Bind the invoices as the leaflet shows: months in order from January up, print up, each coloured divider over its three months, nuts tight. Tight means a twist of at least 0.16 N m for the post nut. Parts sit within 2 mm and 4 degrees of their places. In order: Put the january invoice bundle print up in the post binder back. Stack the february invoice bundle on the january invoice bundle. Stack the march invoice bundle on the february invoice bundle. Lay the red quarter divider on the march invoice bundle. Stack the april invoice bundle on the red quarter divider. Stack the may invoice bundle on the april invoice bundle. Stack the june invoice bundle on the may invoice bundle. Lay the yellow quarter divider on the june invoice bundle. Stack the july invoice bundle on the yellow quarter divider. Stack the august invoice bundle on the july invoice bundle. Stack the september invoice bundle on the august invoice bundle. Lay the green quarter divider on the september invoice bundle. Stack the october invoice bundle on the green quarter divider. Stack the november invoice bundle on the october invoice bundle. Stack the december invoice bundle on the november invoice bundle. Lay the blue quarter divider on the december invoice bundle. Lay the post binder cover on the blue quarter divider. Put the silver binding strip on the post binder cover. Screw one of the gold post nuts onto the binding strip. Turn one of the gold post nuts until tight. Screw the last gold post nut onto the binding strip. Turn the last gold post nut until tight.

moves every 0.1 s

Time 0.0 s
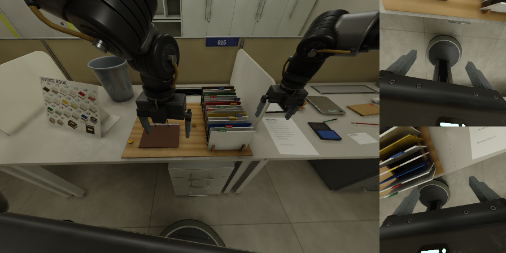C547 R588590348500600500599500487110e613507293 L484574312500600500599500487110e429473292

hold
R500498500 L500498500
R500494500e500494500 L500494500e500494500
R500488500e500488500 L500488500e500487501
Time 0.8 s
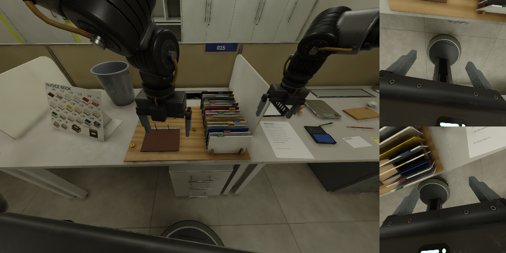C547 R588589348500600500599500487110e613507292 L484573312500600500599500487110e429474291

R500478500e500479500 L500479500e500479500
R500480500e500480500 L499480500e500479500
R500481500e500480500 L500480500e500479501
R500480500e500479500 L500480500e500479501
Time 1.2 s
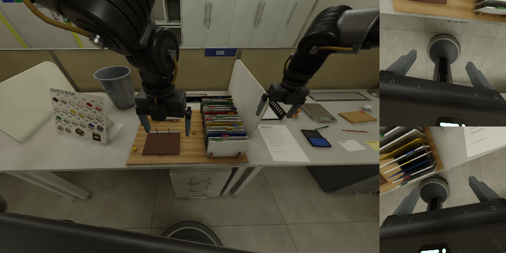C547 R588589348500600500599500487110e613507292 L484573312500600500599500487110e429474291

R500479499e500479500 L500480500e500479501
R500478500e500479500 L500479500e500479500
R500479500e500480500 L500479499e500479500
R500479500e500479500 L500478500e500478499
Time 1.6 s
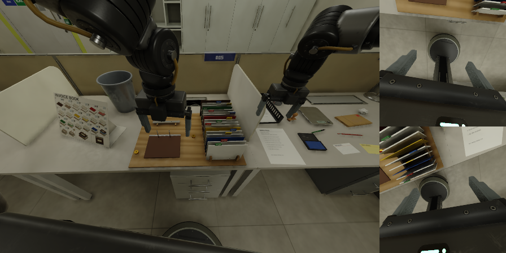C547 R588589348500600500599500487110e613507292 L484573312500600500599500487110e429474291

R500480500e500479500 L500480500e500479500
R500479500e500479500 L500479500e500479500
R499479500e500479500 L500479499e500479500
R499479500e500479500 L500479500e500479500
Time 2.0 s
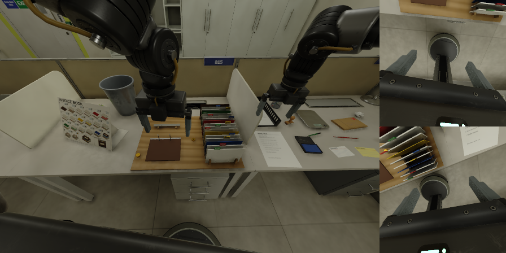C547 R587589348500600500599500487110e613507292 L484573312500600500599500487110e429474291

R500482499e501481500 L500482500e500481502
R500487500e502483501 L500486500e502482504
R500493500 L500493500e501489503
hold
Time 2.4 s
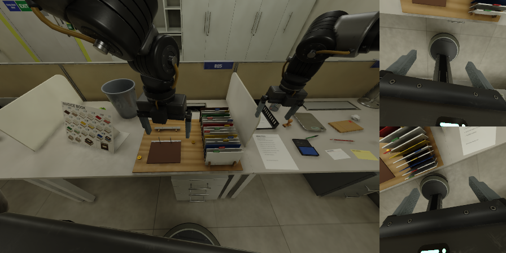C547 R588591348500600500599500487110e613507293 L484575312500600500599500487110e430473293

hold
hold
hold
hold
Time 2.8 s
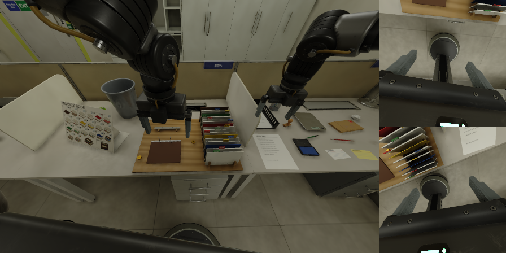C547 R588590348500600500599500487110e613507293 L484574312500600500599500487110e429473292

B501500503
B504500511
B508500524
R498500502 L498500502 B511500537
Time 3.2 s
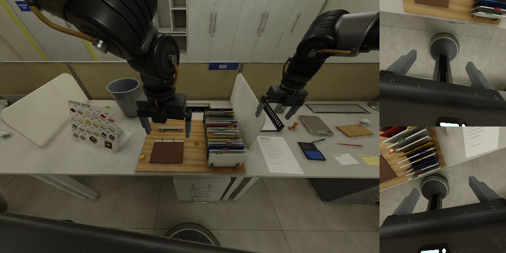C547 R587590348500600500599500487110e613507293 L484574312500600500599500487110e429473293

R497500503 B515501549
B518501558
B521501565
R499500501 L498500500 B522501569
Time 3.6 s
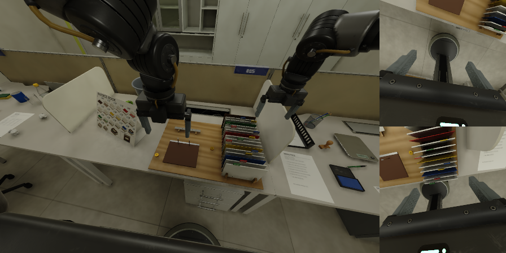C547 R587590348500600500599500487110e615507288 L484574312500600500599500487110e431473293

B523502574
B524502577
R498499500 B524502574
R498499500 B523502572
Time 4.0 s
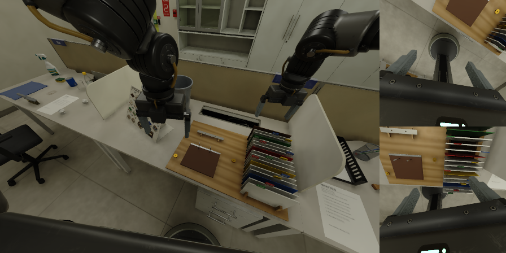C547 R587590348500600500599500487110e615507288 L484574312500600500599500487110e431473293

B522502567
B519501558
R501499498 B516501550
B513501541
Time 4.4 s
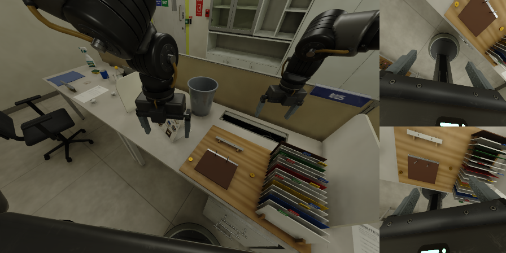C547 R587590348500600500599500487110e614507290 L484574312500600500599500487110e430473292

R502499497 B510501530
L501499499 B505500517
R502500498 L502500499 B501500505
B500500495
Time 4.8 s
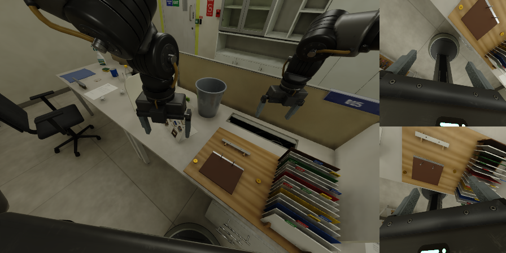C547 R588590348500600500599500487110e613507292 L484575312500600500599500487110e429473292

B500500486
B500500478
R501500501 L501500501 B500500471
B500500464
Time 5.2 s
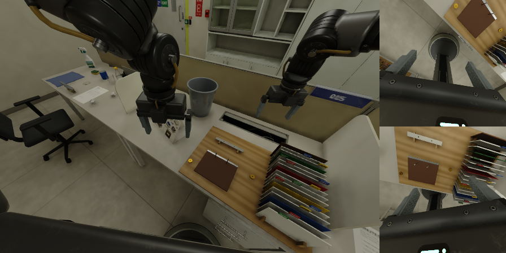C547 R588590348500600500599500487110e612507294 L485574312500600500599500487110e429473291

B500500456
R501500498 B500500450
B500500444
R501499499 L501499499 B500500438
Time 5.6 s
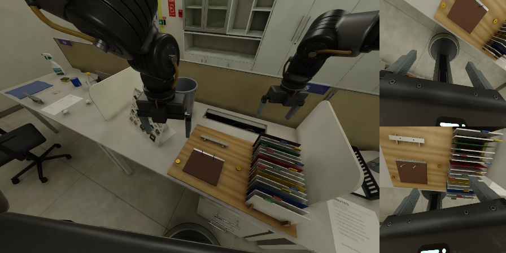C547 R588590348500600500599500487110e612507295 L485574312500600500599500487110e428473291

B500500433
B500500429
R500500499 B500500425
L501500499 B500500422
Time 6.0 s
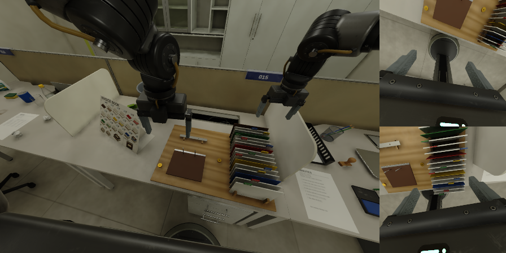C547 R588590347500600500599500487110e611507296 L485574312500600500599500487110e427473290

B500500419
B500500417
B500500418
B500500418
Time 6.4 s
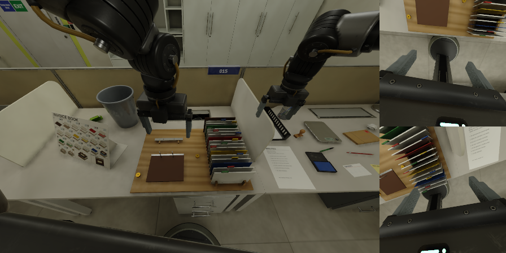C547 R588590347500600500599500487110e611507296 L485574312500600500599500487110e427473290

B500500419
R500499499 B500500420
B500500421
B500500426
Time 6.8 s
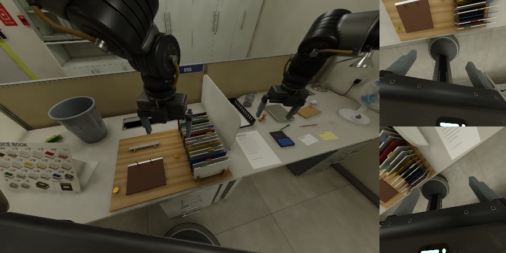C547 R588590347500600500599500487110e611507296 L485574312500600500599500487110e427473290

R499500500 B500500429
B500500435
B500500438
B500500444
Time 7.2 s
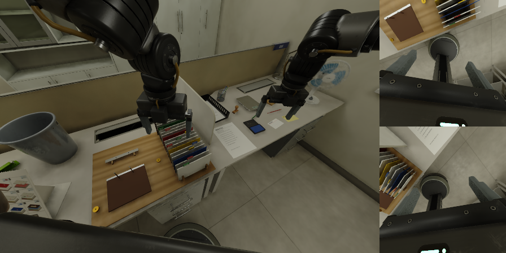C547 R588590347500600500599500487110e612507295 L485574312500600500599500487110e428473291

L499500500 B500500451
B500501458
B500501464
R498499500 B500501472
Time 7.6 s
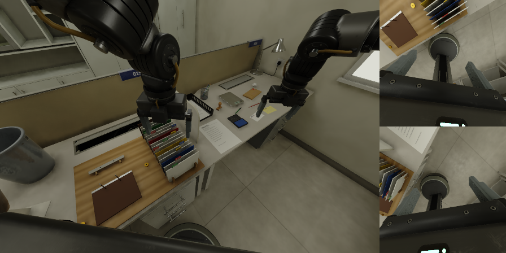C547 R588590347500600500599500487110e613507294 L485574312500600500599500487110e428473292

L498500500 B501501479
R498500501 B501501487
hold
L499500500
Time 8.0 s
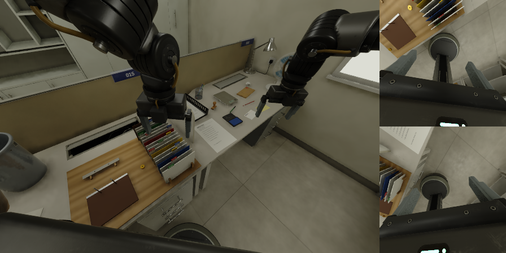C547 R588590348500600500599500487110e613507293 L484574312500600500599500487110e429473292

hold
hold
hold
hold
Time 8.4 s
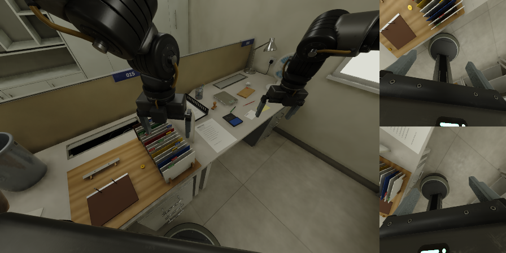C547 R588590348500600500599500487110e613507293 L484574312500600500599500487110e429473292

hold
L501500500
L502502499499499499500
L505504497498497498500
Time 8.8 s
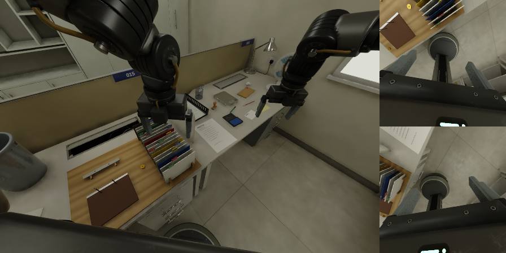C547 R588590348500600500599500487110e613507293 L485575311501600499599499488110e429473293

L509505496497495497500e496508512
L512506495496494495500e495512517
L515508494495493494500e494515519
L517509492493491494500e494518522
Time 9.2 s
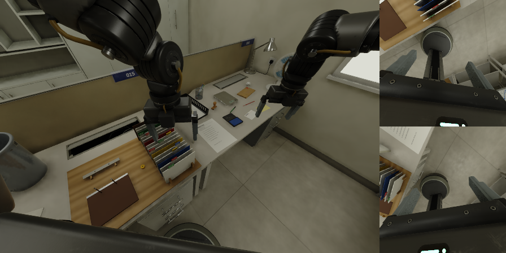C547 R588590348500600500599500487110e613507293 L491578309508599493600491499110e428478299

L519508491491489493500e493522525
L521508490490487492500e491525527
L523508489489485492500e490530528
L524506488487484492500e489534528
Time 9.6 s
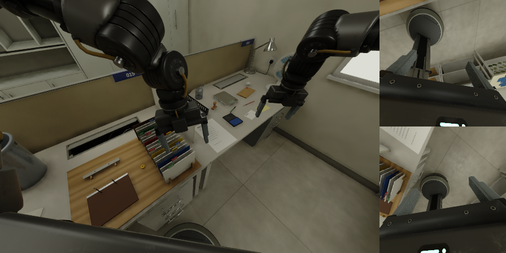C547 R588590348500600500599500487110e613507293 L500581304522596480596482522110e425489311

L525504488485482491500e488538529
L525502490483480491500e486542528
L525500491480478492500e485546527
L524498493478476492500e485550524
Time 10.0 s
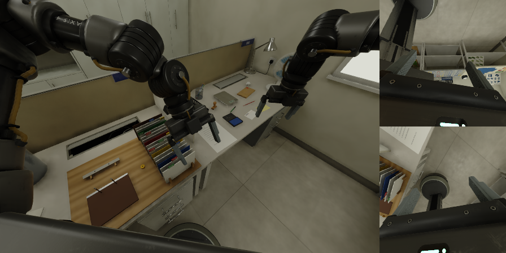C547 R588590348500600500599500487110e613507293 L511582300542584466581482555110e420507323

L522496496476475493500e482553521
L520495500474474494500e482557518
L518493504472473495500e481559514
L515493509470472496500e481559509
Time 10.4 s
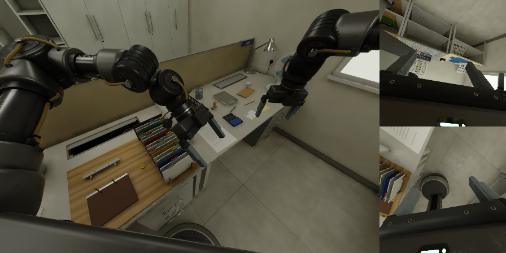C547 R588590348500600500599500487110e613507293 L520579301564564457552506585110e412530330

L510494514468472497500e478561504
L506495518467472497500e477561498
L502497523465472498500e477562493
L498500527463473499500e478558489
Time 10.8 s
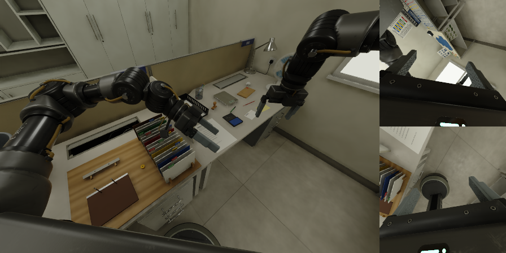C547 R588591348500600500599500487110e613507293 L522578310583541461515550585110e403557330

L494505530463473500500e477555484
L489509532463474500500e477553480
L485512533463475500500e477549476
L481516533463476500500e477545473
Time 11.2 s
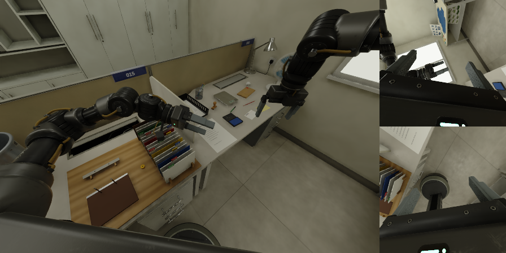C547 R588590348500600500599500487110e613507293 L517582324595524478488588545110e393579322

L477519532464477499500e478539471
L474523530465478499500e478535469
L472525528467479499500e480531469
L471526525469481499500e482526470
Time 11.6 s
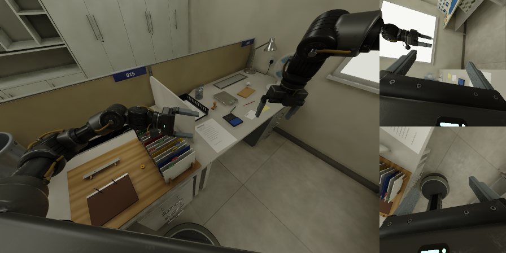C547 R588590348500600500599500487110e613507293 L505592337599517499483598491110e384594309

L470527523470482499500e483522470
L470527520472482499500e484518471
L471526517475484499500e485515473
L472524514478485499500e487512475
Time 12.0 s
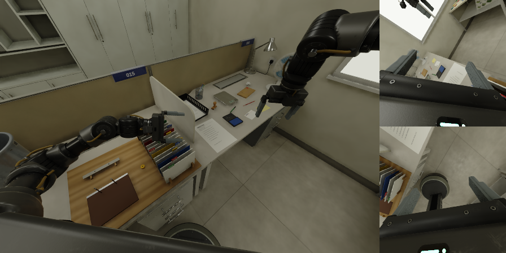C547 R588590348500600500599500487110e613507293 L492603345597518517492586449110e377602297

L474522511480487499500e488509477
L477520508483489499500e489506480
L479518507486490499500e491505483
L482514505489492499500e492504485
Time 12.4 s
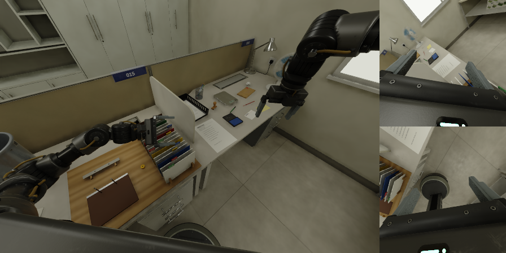C547 R588590348500600500599500487110e613507293 L482612349594522527503571430110e372605288

L486511504491493499500
L491508503493495500500
L495505501496497500500
hold
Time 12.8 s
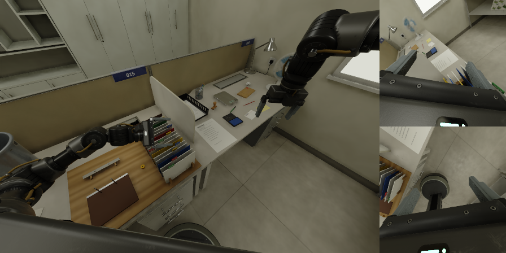C547 R588590348500600500599500487110e613507293 L478615350592524531509564424110e370605285

hold
hold
L487506497494496500460
L474512495488491499460
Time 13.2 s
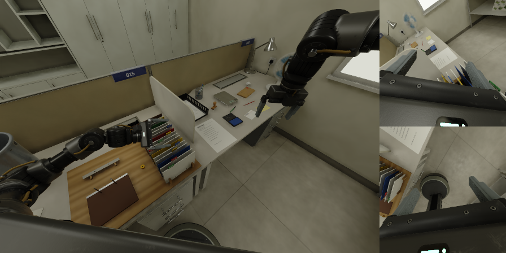C547 R588590348500600500599500487110e613507292 L474617349590526534512560421110e368605283

L469514493486489499460
L469515493486489499460
L469516493486488499460
L470518494486488499460
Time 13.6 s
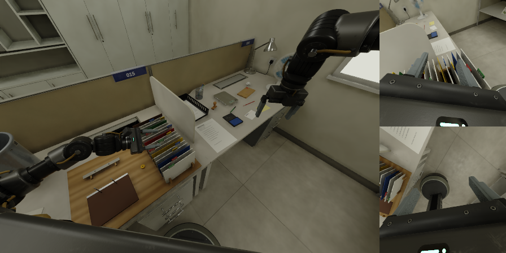C547 R588590348500600500599500487110e614507293 L461624346584533543528542413056e360600273

L470518493486489499460
L470518493486489499465
L469519493486488499500
L469521493486488499500
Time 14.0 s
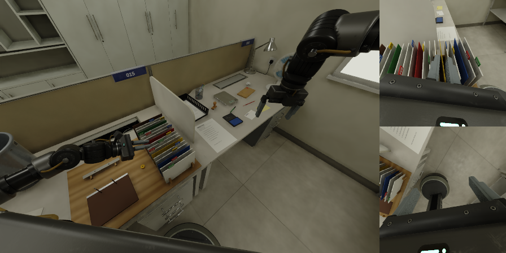C547 R588590348500600500599500487110e613507293 L448632343577542549543522413014e354593264

L469523493486489499500
L471524494486489499500
L475525494487490499500
L479525495490492499500
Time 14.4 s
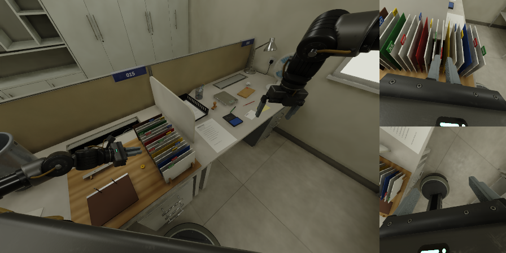C547 R588590348500600500599500487110e613507293 L436642341570550551557504418014e350588259

L486523497493495500500
L493520499496497500500
L498512500498498500500
hold
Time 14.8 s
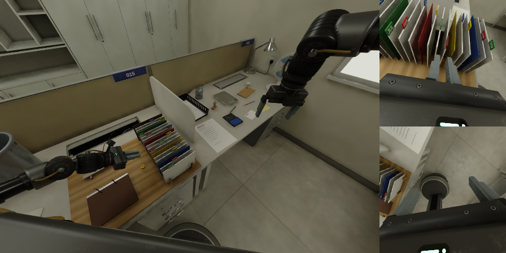C547 R588590348500600500599500487110e613507293 L433649340568553551560500420014e351590258

hold
hold
hold
L509504504
L518509508
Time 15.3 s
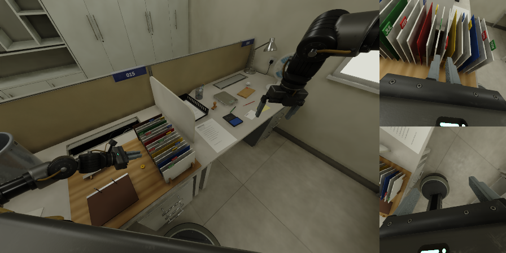C547 R588590348500600500599500487110e614507293 L436651341568553551560500420014e351592258

L522512512
L522514513
L520513513
L516512512
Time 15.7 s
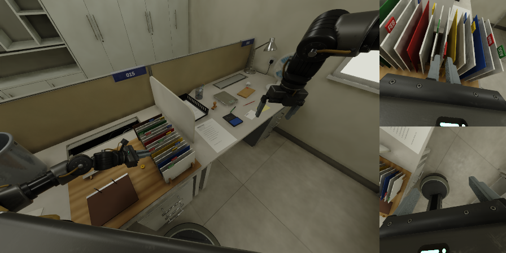C547 R588590348500600500599500487110e613507293 L444656347568553551560500420014e359603263

L513510509
L510507507
L505504504
hold
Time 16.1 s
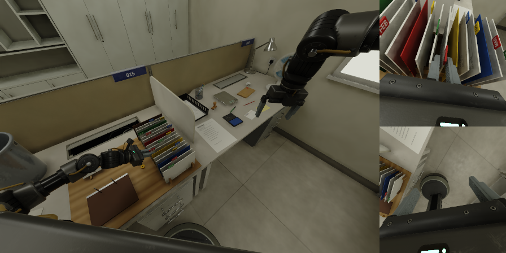C547 R588590348500600500599500487110e613507293 L448659349568553551560500420014e363608265

hold
hold
L500499500500500500486
hold
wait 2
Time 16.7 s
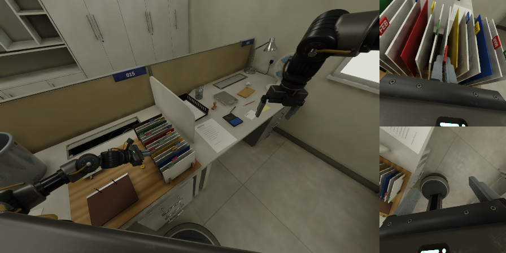C547 R588590348500600500599500487110e613507293 L448659349568553551560500420004e363608266

hold
hold
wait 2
L497496497
L490488492
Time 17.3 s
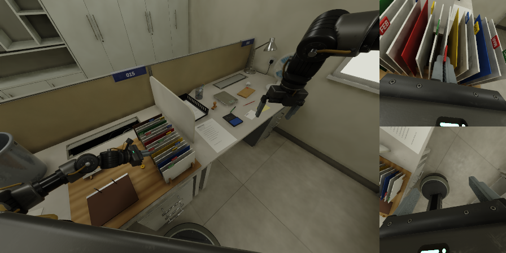C547 R588590348500600500599500487110e613507292 L447658348568553551560500420003e362607265

L482479486
L476472481
L471469478
L467469475
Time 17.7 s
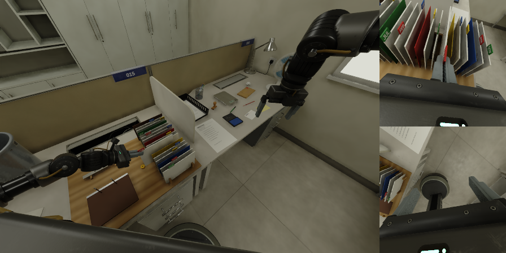C547 R588590348500600500599500487110e614507293 L436646340567553551560500420003e352593259

L463471472
L462475471
L462481470
R501500500 L462486469e504414531
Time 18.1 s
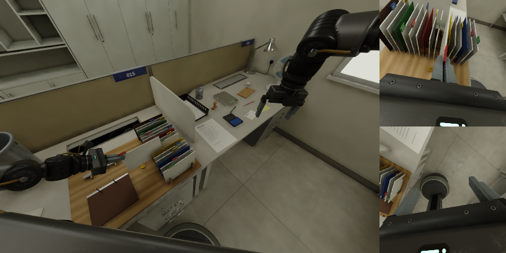C547 R588590348500600500599500487110e614507293 L419636327568553551560500420003e344555261

L459491469e509440523
L456494470e508462512
L460498469505500503500
L470499473511500508500
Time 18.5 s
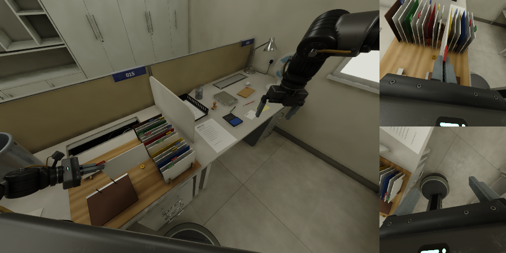C547 R588590348500600500599500487110e613507293 L402634314566553553560506420003e347535267

L480500477514499511500
R500500500 L485501479515499511500
L487502478516500511500
L488503478516500512500
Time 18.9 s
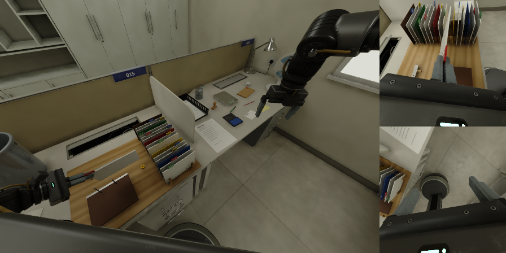C547 R588590348500600500599500487110e613507293 L396634305557550565557533425003e346537264

L489505477515500512500
L490507476515500511500
L491509477515500511500
L493511477516500511500
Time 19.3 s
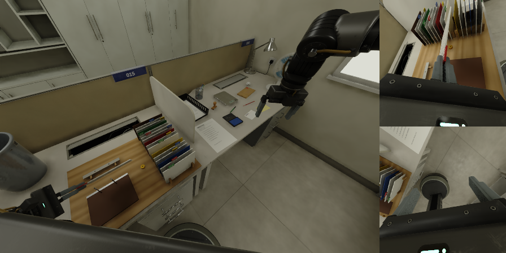C547 R588590348500600500599500487110e614507293 L392637296550545575550556434003e343548258

L494513478516500511500
L494515478516500511500
L495515480514500511500
L498514483512500509500
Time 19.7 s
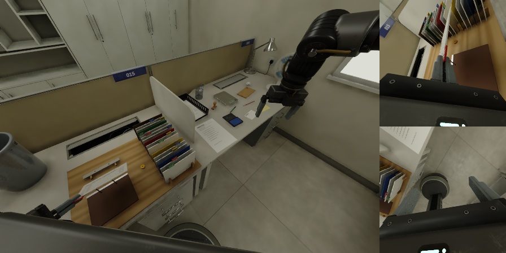C547 R588590348500600500599500487110e614507293 L389644286543533584537578450003e343564248

L498512486511500508500e503525472
L497514486512500509500e505525463
L496518482513499511500e509529456
L498520483515499511500e514534454
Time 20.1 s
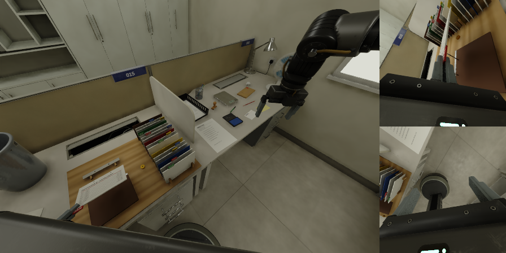C547 R588590348500600500599500487110e613507293 L388651279539522589525591467003e345576233

L499522485515500511500e518535454
L499523487515500511500e523536455
L499523490515499511500e528536457
L500519493511499509500e524529468
